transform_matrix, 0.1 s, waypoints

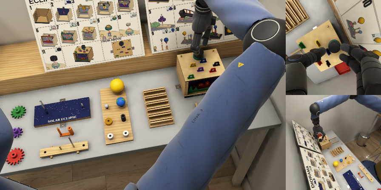R 929 -139 176, -1 0 -100, 100 4 -1, 37, tips 0 -32 177, 15 28 178, -15 28 178. Base. Camera 52 -385 1096, 50 30 -81, 44 -90 -6
matrix: -0.045 0.999 -0.007 0.929 0.999 0.045 -0.002 -0.139 -0.002 -0.007 -1.000 0.176; gripper: 0.037; thumb: 0.000 -0.032 0.177; index: 0.015 0.028 0.178; middle: -0.015 0.028 0.178
base: 0.000 0.000 0.000

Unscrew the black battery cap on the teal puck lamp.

matrix: -0.044 0.999 0.008 0.929 0.999 0.043 0.005 -0.140 0.005 0.008 -1.000 0.159; gripper: 0.033; thumb: 0.000 -0.029 0.176; index: 0.015 0.025 0.177; middle: -0.015 0.025 0.177
base: 0.000 0.000 -0.001
